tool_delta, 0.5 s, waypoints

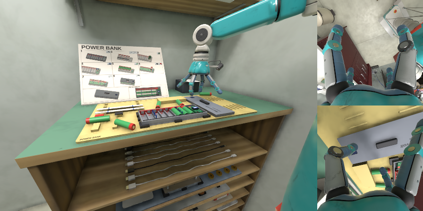R 171 115 488, -1 100 -1, -68 -1 -73, 71, tips 0 -42 123, 96 0 109, 0 42 124, -96 0 108. L -421 -257 -53, 0 100 0, 75 0 66, 126, tips 0 73 123, 73 0 123, 0 -73 123, -73 0 123. Base. Head -41 21. Camera 174, 0 35 94, 100 0 0

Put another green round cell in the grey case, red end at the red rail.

R491391501501499573500t500500500i499500500m500500500r500500500 L500500500 B500500500 E500500
